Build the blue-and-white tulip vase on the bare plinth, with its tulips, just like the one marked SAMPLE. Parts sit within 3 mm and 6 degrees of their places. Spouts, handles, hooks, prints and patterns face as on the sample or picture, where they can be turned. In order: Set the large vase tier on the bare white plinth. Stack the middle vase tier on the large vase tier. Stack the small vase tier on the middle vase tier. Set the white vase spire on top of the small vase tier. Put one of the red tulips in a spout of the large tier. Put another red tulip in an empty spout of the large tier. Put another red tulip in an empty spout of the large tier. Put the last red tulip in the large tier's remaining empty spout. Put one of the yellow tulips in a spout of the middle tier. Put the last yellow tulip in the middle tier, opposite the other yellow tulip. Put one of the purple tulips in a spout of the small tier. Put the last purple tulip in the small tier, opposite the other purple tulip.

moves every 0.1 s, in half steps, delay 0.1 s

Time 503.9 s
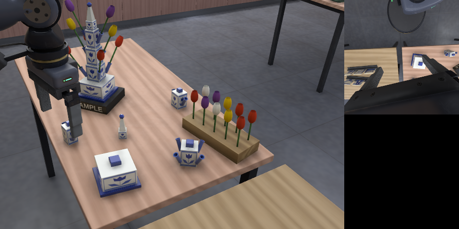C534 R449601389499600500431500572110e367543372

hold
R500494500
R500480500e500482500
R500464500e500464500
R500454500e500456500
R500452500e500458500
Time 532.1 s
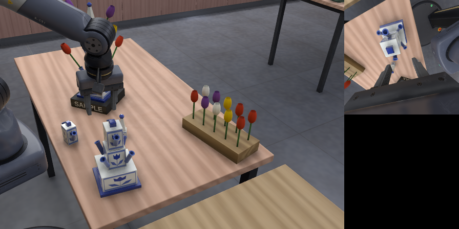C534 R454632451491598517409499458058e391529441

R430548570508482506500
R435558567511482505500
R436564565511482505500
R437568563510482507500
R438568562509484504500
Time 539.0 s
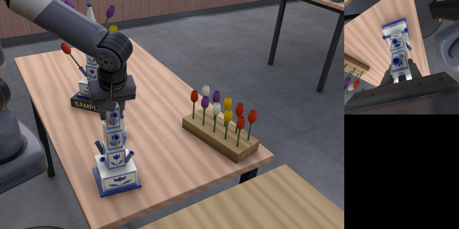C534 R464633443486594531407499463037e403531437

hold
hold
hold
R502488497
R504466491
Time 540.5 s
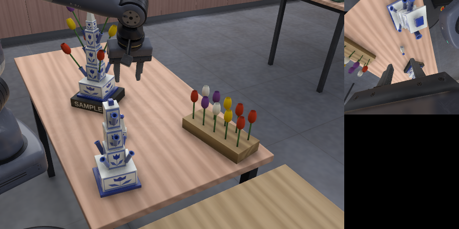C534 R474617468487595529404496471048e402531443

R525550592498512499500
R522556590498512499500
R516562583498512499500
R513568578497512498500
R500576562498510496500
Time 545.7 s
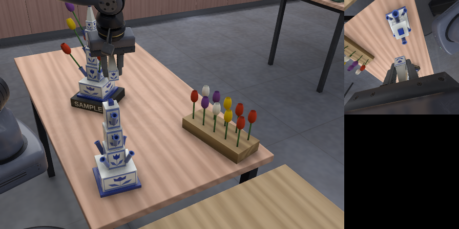C534 R464609459492597524406500467028e388529442

R505506425500496500500
R505528449500496500500
R503534475
R503526492
R500514500
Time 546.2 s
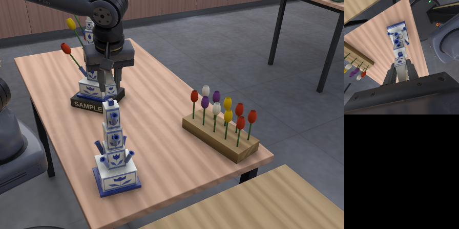C534 R464611442490596524407499463028e391529440

hold
hold
R500500500
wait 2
R498508499
R498516499499500502500
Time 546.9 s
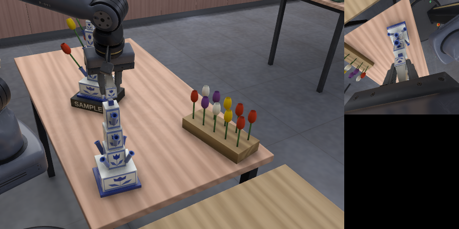C534 R465613442490597524407500463028e392529440

R498522499
R500522500
R500518500
R500516500
hold
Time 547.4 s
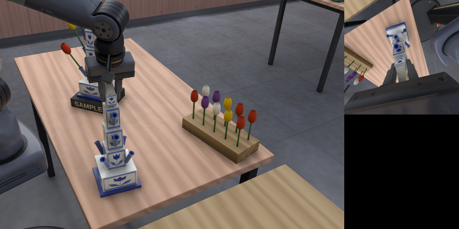C534 R464618442489597524407499463028e394530440

R500502500
hold
hold
R500502500500500500517
hold
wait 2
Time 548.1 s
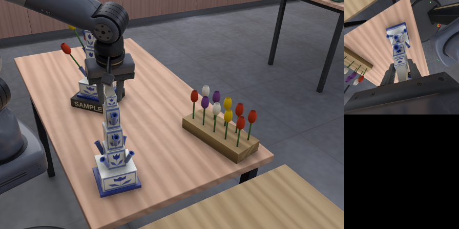C534 R464619442490597524407499463041e394530440

R501488496
R503466492
R506440485500502500500
R510420480
R520414475497502500496
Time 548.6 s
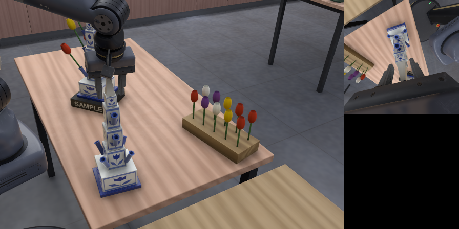C534 R465612440490597524407499464045e392529440

R535418471497502500500
R556444481497504500500
R573484501496504499500
R582518527496506499500
R575536549494506501500
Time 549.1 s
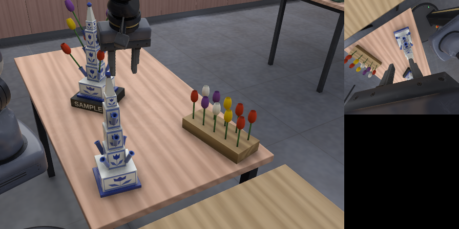C534 R477596436491597521406498466041e400531438

R568542566493508500500
R561544573492510497500
R554542576492510497500
R549542579492512497500
R546542583492514497500
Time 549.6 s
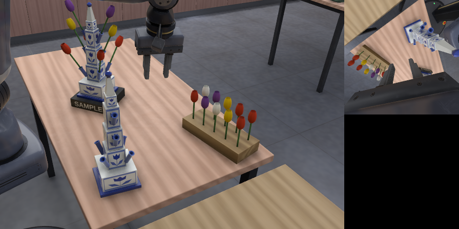C534 R495606453492599515403496474041e417536442

R545542582492514497500
R545542582492512497500
R542544582492512497500
R541544584494514498500
R540544581494512498500
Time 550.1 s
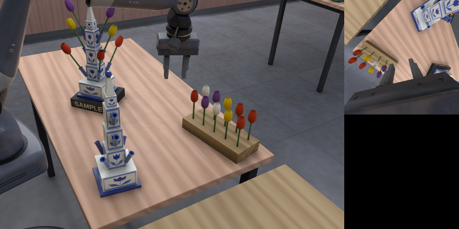C534 R508619476496600507401497487041e430544453

R540546581494512498500
R539548582495510496500
R538552577497508498500
R536558573497508498500
R533560563497508498500
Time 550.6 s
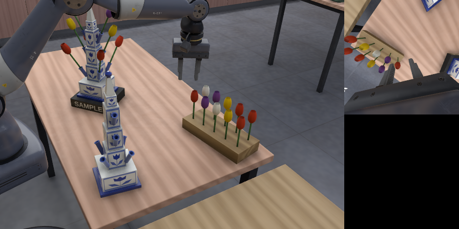C534 R520632498498600502400498497041e444559466

R527556549
R518546530500502497500
R508536516
R503522507500502500500
R500508500
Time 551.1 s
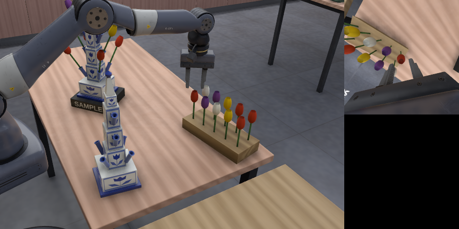C534 R526645510499600499400499501041e452573475

R498502499
hold
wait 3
R498498496
hold
hold
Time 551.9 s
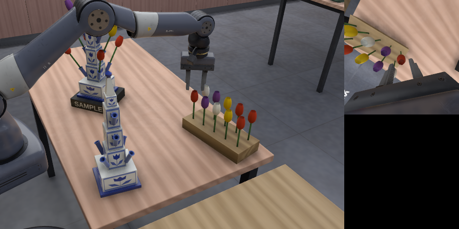C534 R526648510499600499400499502041e452574475

hold
R497514498502500497500
R498532496504500495500
R498540496504500495500
R498542499501500496489
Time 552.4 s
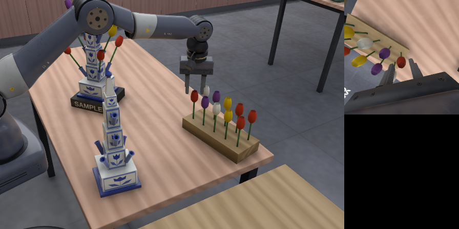C534 R526652510501600501400501502041e452573474

R498534499
R498522499500500500500
R498510499
hold
hold
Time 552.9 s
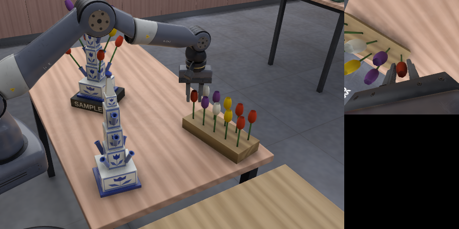C534 R526659510502600501400502502030e453574475

hold
R498498499500500500497
R498498499500500500496
hold
R498498499500500500497
hold
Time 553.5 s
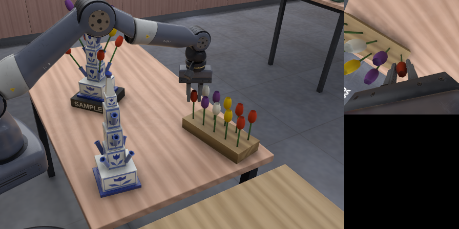C534 R526659510502600501400502502025e453574475

hold
R498486499500500500497
R498464499
R500446497
R496438495
R488440482503502500497
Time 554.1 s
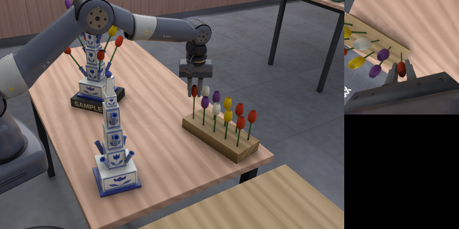C534 R526653510502600501400502502021e451572474

R475444460503504500496
R464452437503506500500
R456456424504506498500
R455458416507508497500
R456460414508510499500
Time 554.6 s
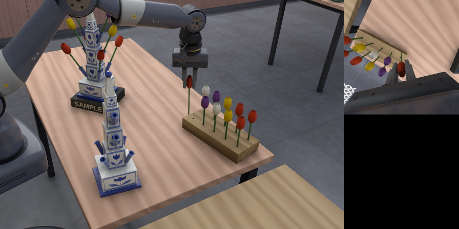C534 R519639497503600504400503506019e442556465

R459466414508512499500
R459468409508514499500
R461470408508514499500
R463472407511516498500
R466476407511518498500
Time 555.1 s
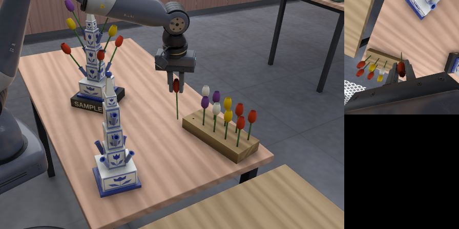C534 R509630476506599511401504517019e427542451

R466478407513518499500
R465480405513518499500
R465484405513520499500
R462486409514520501500
R457486410514518501500
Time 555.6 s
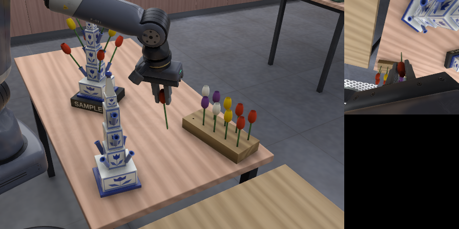C534 R498624448510597523407502535019e415535439

R449490414514518501500
R441492418513516502500
R433492425512516501500
R423494435510514503500
R414496445510512503500
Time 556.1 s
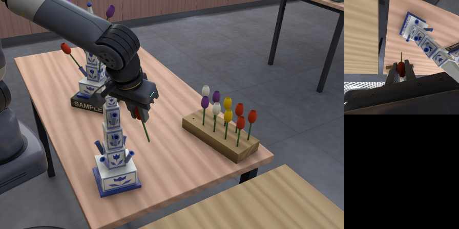C534 R486622426514593534413496549019e404532432

R409498455508510503500
R409506466506508502500
R408516478506506502500
R423526491505506504500
R455534505503504502500
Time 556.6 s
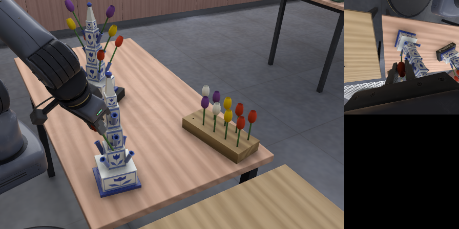C534 R462622414517590540419490557019e391530434

R480536510
R495528511
R501516508
R502508504
hold
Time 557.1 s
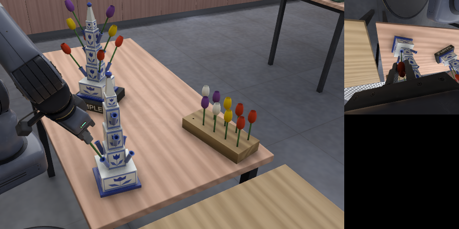C534 R453630415518589542420488559019e390529434

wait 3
R502500501
hold
R502500501
R502500501
hold
hold
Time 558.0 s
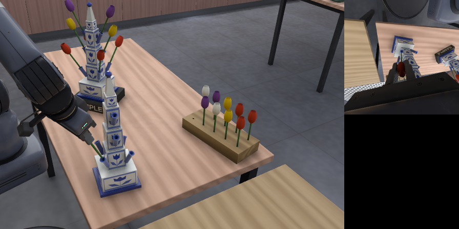C534 R454631415517589542420488559019e390529434

R499508504502500501496
R500518510503500502509
R502522511
R505524511
R507530515500500500509
R507534517500500500509
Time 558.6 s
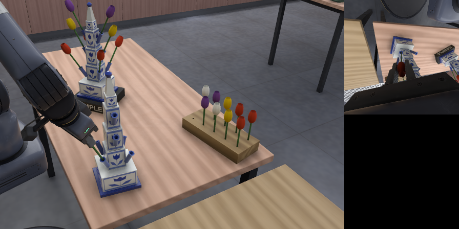C534 R454635417516589543420486559020e393530432

R505528514500500500509
R503518510500500500509
R501510506
R500504503500500500509
hold
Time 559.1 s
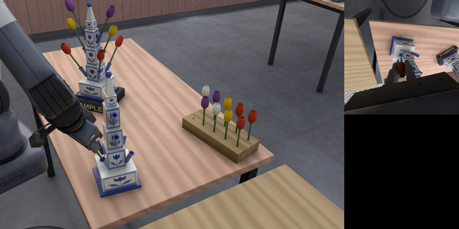C534 R455642421516589543420486559020e397531430

R500498500
R500498500500500500517
hold
hold
hold
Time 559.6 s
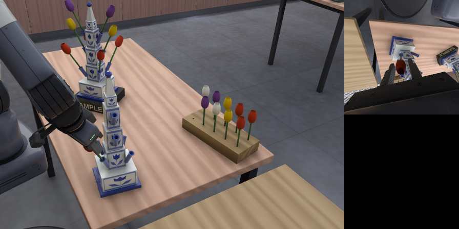C534 R455641421516589543420486558037e397531430

R500496497
R495478489
R494458481
R500438476498502499500
R514430478497506500504
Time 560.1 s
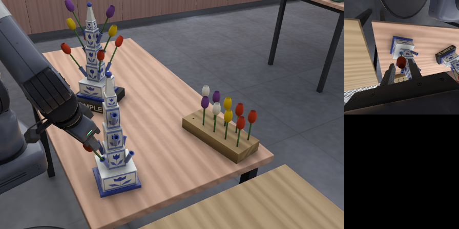C534 R455635418517589543420486559037e394530432

R542430493497510500500
R574440514496514502500
R593458532494518501500
R596476544494520501500
R596490552494524501500
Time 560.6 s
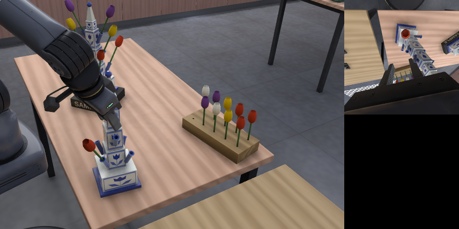C534 R468620419520591537427488567041e392530435

R594502555492528501500
R591508558493532500500
R588514559492536497500
R582518554492536497500
R577520550494536498500
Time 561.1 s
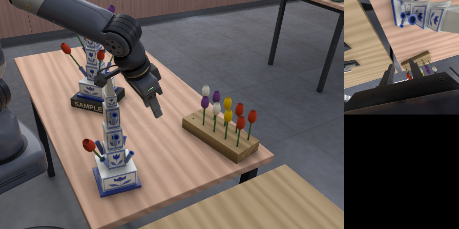C534 R496621435528593522451494587041e403532436

R575520547495536496500
R572522547495536494500
R571522546496536492500
R571522546497534493500
R571524546499534492500
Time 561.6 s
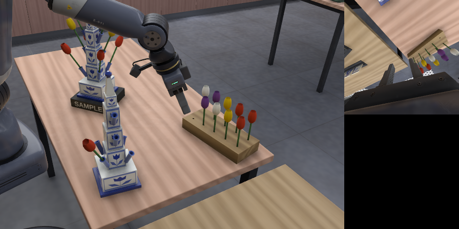C534 R516627448537593506483500599041e417536442

R574528548499534492500
R579532554500532490500
R582534554500530490500
R584536555500526490500
R582538554501522491500
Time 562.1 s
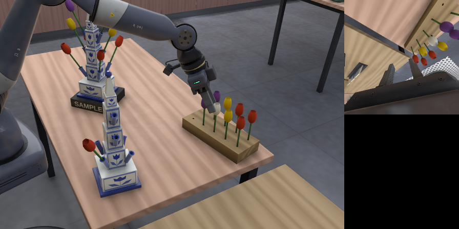C534 R538635462543590492514502599041e435547451

R572536544500518493500
R560534536499514494500
R542528523501508496500
R526520511502506497500
R512508504
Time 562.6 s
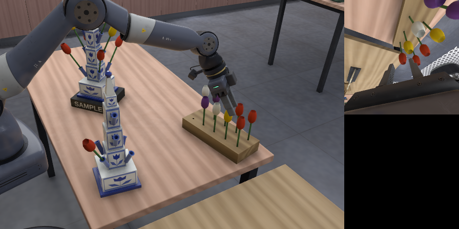C534 R555645472546588486527501596041e451564460

R504502501
hold
hold
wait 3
R495498496
hold
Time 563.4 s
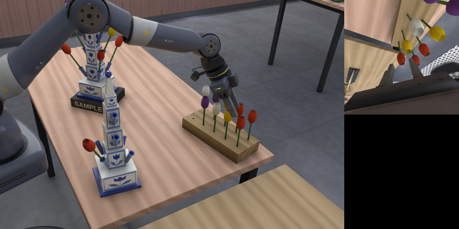C534 R556646473547587486528501596041e452566460

hold
hold
R506516495500500497500
R516536492501500496500
R523546489
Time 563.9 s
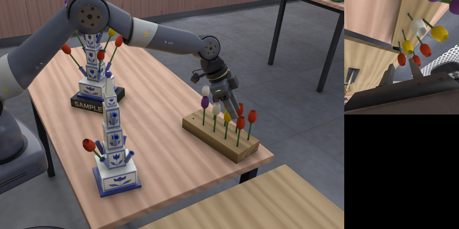C534 R557649472548587486528500596041e453566460

R524544490501500498488
R519534494
R511522495
R504510498
hold
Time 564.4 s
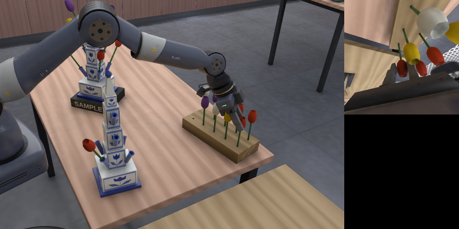C534 R562658470548587486528500596029e458575460

hold
hold
R498498499500500500497
R498498499500500500496
hold
hold
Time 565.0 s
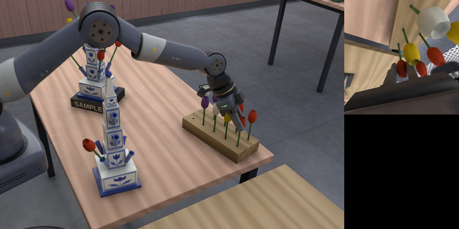C534 R563658470548586486528500596027e459575460

R498484499500500500497
R498462499
R494444498
R490436497498502499497
R470442498
